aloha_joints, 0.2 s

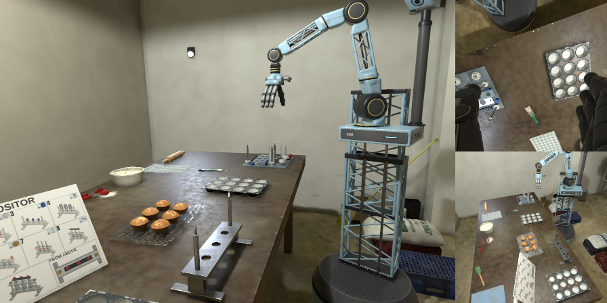R joints 45 7 -21 113 3 61 -70, 287 -469 488, 0 0 -100, 100 6 0, 152, tips 0 -92 176, 30 90 178, 0 90 178, -30 90 178. Torso joints 720. Base. Camera 1799 563 566, -71 -68 -20, -69 73 -3
[0.784, 0.117, -0.365, 1.968, 0.053, 1.065, -1.230, 1.00, 0.000, -0.092, 0.176, 0.030, 0.090, 0.178, 0.000, 0.090, 0.178, -0.030, 0.090, 0.178, 0.720, 0.000, 0.000, 0.000]

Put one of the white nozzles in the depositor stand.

[0.780, 0.118, -0.363, 1.967, 0.050, 1.064, -1.222, 1.00, 0.000, -0.092, 0.176, 0.030, 0.090, 0.178, 0.000, 0.090, 0.178, -0.030, 0.090, 0.178, 0.720, -0.039, 0.001, -0.054]
